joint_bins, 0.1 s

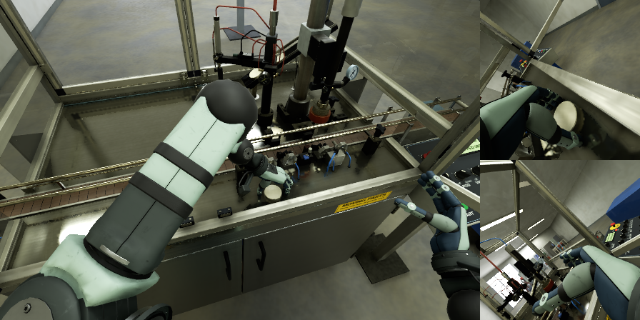R joints 97 57 39 128 -63 27 -26, 510 -121 251, 42 89 17, 90 -43 4, 81, tips 13 -10 103, 18 89 104, 3 90 105, -11 90 102. L joints 113 -6 -25 89 -56 3 -44, 536 155 11, 0 -2 -100, -56 83 -1, 68, tips 13 1 105, 18 -80 105, 3 -79 105, -10 -81 102. Torso joints 791. Camera 123 37 623, 58 33 -74, 49 -87 0

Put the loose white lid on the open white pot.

128 128 128 128 128 128 128 255 128 128 128 128 128 128 128 128 128 128 128 128 128 128 128 128 128 128 128 206 128 127 128 128 131 128 128 131 128 128 131 128 128
